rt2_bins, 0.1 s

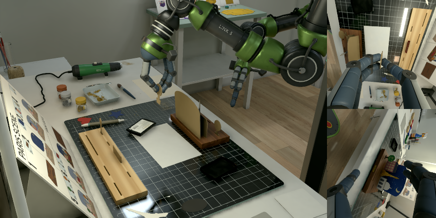R 261 -39 102, 30 78 -54, 6 55 83, 99, tips 0 -59 146, 12 57 146, -12 57 147. L 514 166 221, -3 -1 -100, 87 48 -3, 0, tips 0 7 145, 12 -8 146, -12 -8 146. Base. Camera 466 1067 634, 3 -88 -47, -100 -4 0

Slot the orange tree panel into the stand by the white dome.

0 128 128 128 128 128 128 53 128 128 128 128 128 128 128 128 128 118 109 128 127 129 128 255 128 128 128 128 128 128 128 128 128 128 128 128
